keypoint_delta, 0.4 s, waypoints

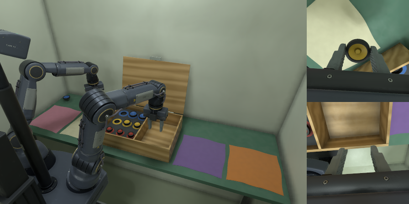R 11 653 782, 0 100 0, 94 0 -33, 48. L -371 695 1110, -1 100 1, 88 0 47, 45. Base. Camera 846, 0 54 84, 100 0 0

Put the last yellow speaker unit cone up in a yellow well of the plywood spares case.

R500500500 L624494403480499516522500483 B500500500
